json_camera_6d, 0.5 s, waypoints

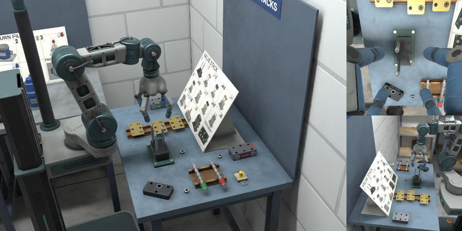R -70 -18 1627, 6 83 56, 86 23 -45, 94, tips 0 -57 157, 56 0 157, 0 56 157, -56 0 157. Base. Camera 1080, -5 -84 -54
{"arm": {"position": [-0.070, -0.018, 1.627], "rotation": [0.499, -0.509, 0.702, 0.864, 0.232, -0.446], "gripper": 0.094, "thumb": [0.000, -0.057, 0.157], "index": [0.056, 0.000, 0.157], "middle": [0.000, 0.056, 0.157], "ring": [-0.056, 0.000, 0.157]}, "base": [0.000, 0.000, 0.000]}

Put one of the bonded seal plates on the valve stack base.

{"arm": {"position": [-0.092, -0.019, 1.789], "rotation": [0.457, -0.718, 0.525, 0.863, 0.213, -0.458], "gripper": 0.086, "thumb": [0.000, -0.053, 0.157], "index": [0.053, 0.000, 0.157], "middle": [0.000, 0.053, 0.157], "ring": [-0.053, 0.000, 0.157]}, "base": [0.000, 0.000, 0.000]}
